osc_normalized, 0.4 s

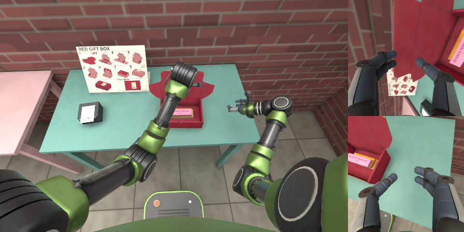R 573 -343 186, 65 25 -72, 35 -94 -1, 36, tips 0 -27 146, 12 26 147, -12 26 147. L 651 -62 310, 83 -4 -56, -56 2 -83, 39, tips 0 29 145, 12 -27 146, -12 -28 146. Base. Camera 102 -5 906, 50 -2 -86, -4 -100 0

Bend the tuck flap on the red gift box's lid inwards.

[0.004, 0.007, -0.002, -0.005, -0.004, 0.009, 0.43, 0.000, 0.000, 0.000, 0.000, 0.000, 0.000, 0.000, 0.000, 0.000, 0.004, 0.007, 0.007, -0.003, -0.004, 0.001, 0.36, 0.000, 0.000, 0.000, 0.000, 0.000, 0.000, 0.000, 0.000, 0.000, 0.000, 0.000, 0.000]
